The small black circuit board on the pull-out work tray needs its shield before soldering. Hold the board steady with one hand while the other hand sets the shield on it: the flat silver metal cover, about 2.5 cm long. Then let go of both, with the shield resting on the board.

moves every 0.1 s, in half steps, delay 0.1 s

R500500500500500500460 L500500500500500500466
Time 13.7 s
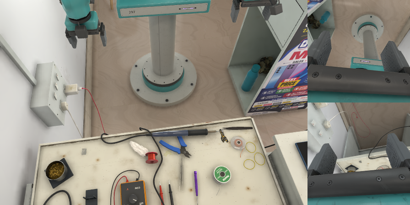C559 R438651404500600500600500503093 L573635412500600499400500496094

R499502494498504498460 L499502494
R498504488497512496460 L496506486498500502500
R499510474495524493465 L492514473497498506500
R498516458490538487500 L486520457495498511500
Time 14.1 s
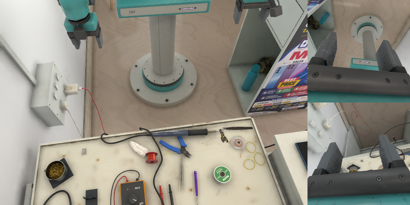C559 R438652401503600498600497494061 L572637409498600498400498495065

R497522446486550484500 L482526442494498515500
R494522442485556480500 L482528438494498517500
R496524436487560478500 L481532434494498517500
R496524436489558477500 L481532434494498515500
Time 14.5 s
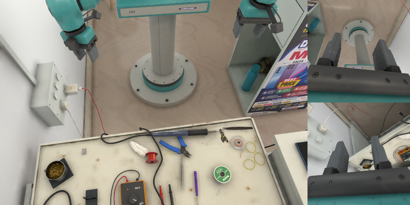C559 R437657389513598485587481455044 L568643396486599494401486494060

R496524436489558475500 L481532434492498515500
R494524436489558475500 L481532434492498517500
R494524438489556475500 L481530436492498517500
R494526438490556473500 L481532434492498517500
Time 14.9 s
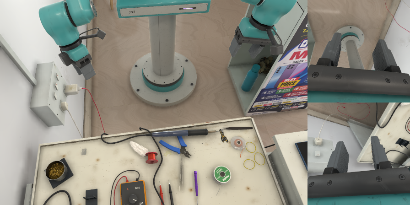C559 R436663375521593469556463426044 L564650381474596489404474494060

R494526436490558471500 L479532434494498517500
R494526438490556471500 L481534436494498517500
R494524440492554469500 L481534436492498517500
R494526440492554467500 L481534436492498517500
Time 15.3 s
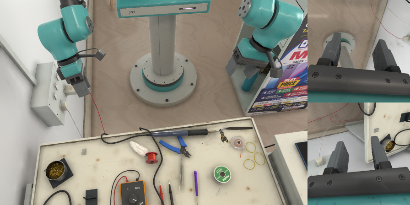C559 R434669359525584452504449414044 L559658365461591483409460495060

R492526441492554467500 L482534438494498517500
R492528441492552467500 L484534438494496519500
R492528441491552465500 L481536436492496519500
R493528444491552463500 L482536438492498517500
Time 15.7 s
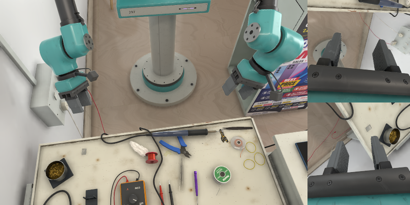C559 R432674348524575439462449423044 L556665353451584479414449495060

R493530446491550463500 L482538440494498517500
R493532446491550461500 L484540442494498519500
R493532448489550459500 L482542442493498521500
R491532451489548461500 L483542444492498519500
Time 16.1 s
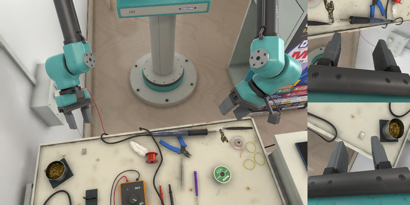C559 R431681336518564426423462448044 L552673340440576475422437496060

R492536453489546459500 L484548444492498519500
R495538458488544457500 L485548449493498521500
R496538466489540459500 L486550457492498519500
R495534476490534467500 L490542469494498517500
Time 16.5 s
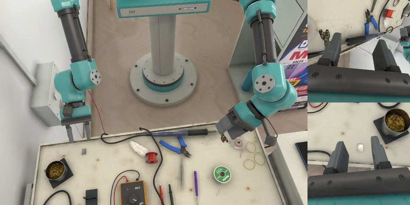C559 R429689327510553416403487480044 L548683329430565470432427499060

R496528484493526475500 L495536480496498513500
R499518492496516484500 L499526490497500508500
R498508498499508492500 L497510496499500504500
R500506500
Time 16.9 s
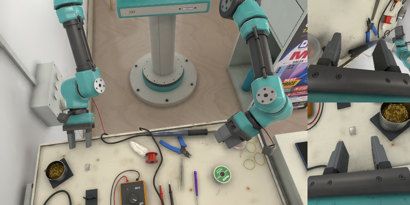C559 R429694325505549413400500494044 L548689326426560469437422500060

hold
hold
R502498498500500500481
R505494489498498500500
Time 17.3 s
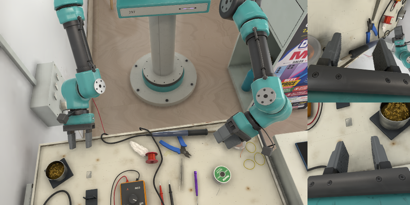C559 R429694324505549413400500495039 L548689326426560469437422500060

R509490475498496500500
R516484452496494501500
R522482435494492499500
R523490432494492499500
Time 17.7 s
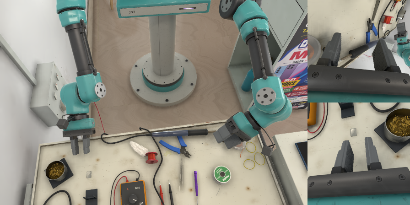C559 R432691315509547412400500490025 L548689326426560468437422500060

R522502439494492501500
R513514462
R506518483498498498500
R501510494
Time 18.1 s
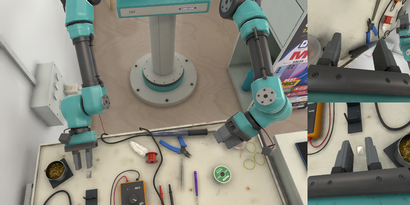C559 R435693306512545411401500486025 L548689326426560468437422500060

hold
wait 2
R502502498 L500502500
R501506496
R503508496 L500502502
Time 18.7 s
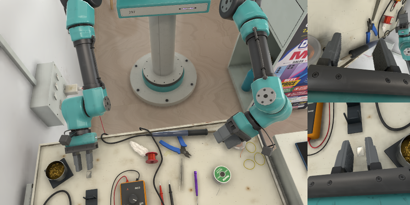C559 R435694305512544411401500486025 L548689326426560469437422500060

R501506494 L501502504
R501506494498500502500 L501504504
R501508494 L501504504
R501510496
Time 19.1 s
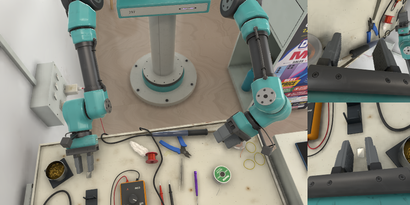C559 R435695304512544411401499486025 L548690327426559468437422500060

R501508496 L502504502
R501508496 L500506502
R502508498 L500506502
R500510500
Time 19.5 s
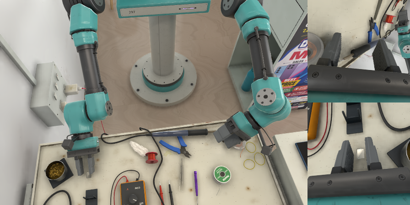C559 R436697303512544411401499486025 L548691327426559468437422500060

R500510500
R500510500
R500508500
R500508500
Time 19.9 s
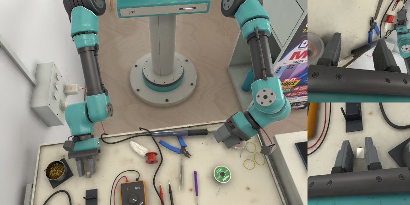C559 R436699303512544411401499486025 L548691327426560468437422500060

R500500500
hold
hold
hold
